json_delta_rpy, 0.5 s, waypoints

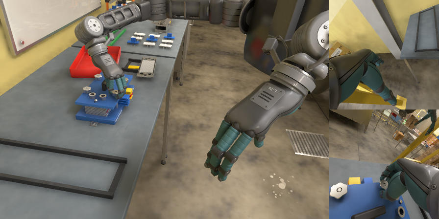R 516 -290 84, -1 0 -100, -22 98 0, 26, tips 10 28 123, 26 68 126, 6 69 124, -10 43 56. L 497 235 229, 0 0 -100, -100 0 0, 96, tips 15 12 123, 21 -106 124, 4 -106 125, -12 -107 122. Base. Camera 792 433 533, -46 -69 -56, -85 53 5

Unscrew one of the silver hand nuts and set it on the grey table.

{"right": {"position": {"x": -1.6, "y": -0.1, "z": -2.0}, "rotation": {"roll": -0.1, "pitch": 0.2, "yaw": -53.7}, "grip": 0.35, "thumb": {"thumb_x": 5.7, "thumb_y": -1.3, "thumb_z": -0.5}, "index": {"index_x": -2.5, "index_y": 1.7, "index_z": -1.1}, "middle": {"middle_x": 0.1, "middle_y": 3.6, "middle_z": 0.4}, "ring": {"ring_x": 0.1, "ring_y": -2.2, "ring_z": 9.6}}, "left": {"position": {"x": -0.6, "y": 0.0, "z": -0.5}}}
